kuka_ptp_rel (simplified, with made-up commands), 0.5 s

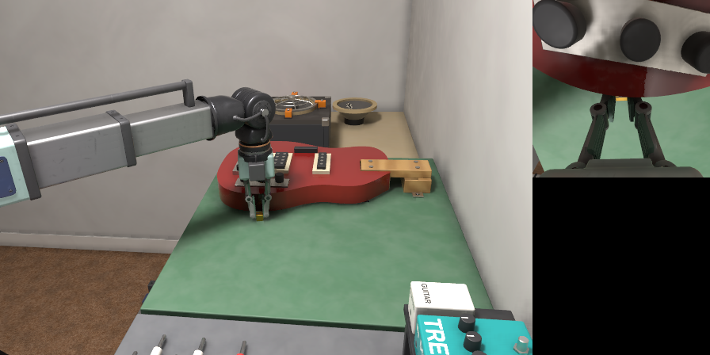R joints 47 89 132 132 0 -89 -60, 540 -531 23, 0 0 -100, 22 -98 0, 14. Torso joints 621. Base. Camera -322 -708 526, 88 16 -44, 16 -99 -5

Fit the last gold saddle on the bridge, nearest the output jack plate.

PTP_REL {A1 -0.18, A2 3.19, A3 0.7, A4 0.7, A5 -0.01, A6 -3.19, A7 0.47}
GRIP(0.3)
